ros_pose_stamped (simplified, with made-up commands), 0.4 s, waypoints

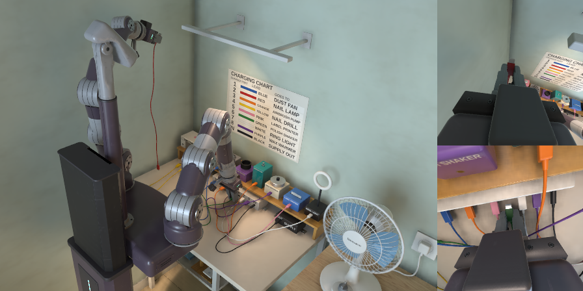R 487 -42 36, 29 0 -96, -1 -100 0, 15. L 379 319 674, 87 28 -42, 26 -96 -11, 15. Base. Camera -642 -956 1154, 64 57 -51, 69 -73 4
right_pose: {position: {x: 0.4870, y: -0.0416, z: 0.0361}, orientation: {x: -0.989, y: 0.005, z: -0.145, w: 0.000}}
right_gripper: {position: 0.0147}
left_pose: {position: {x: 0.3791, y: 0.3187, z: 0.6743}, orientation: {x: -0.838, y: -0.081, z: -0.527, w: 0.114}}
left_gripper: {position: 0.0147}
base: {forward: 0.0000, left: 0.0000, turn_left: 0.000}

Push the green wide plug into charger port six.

right_pose: {position: {x: 0.4957, y: -0.0417, z: 0.0330}, orientation: {x: -0.989, y: 0.002, z: -0.145, w: 0.002}}
right_gripper: {position: 0.0000}
left_pose: {position: {x: 0.3786, y: 0.3190, z: 0.6745}, orientation: {x: -0.838, y: -0.081, z: -0.528, w: 0.113}}
left_gripper: {position: 0.0000}
base: {forward: 0.0006, left: -0.0003, turn_left: 0.000}
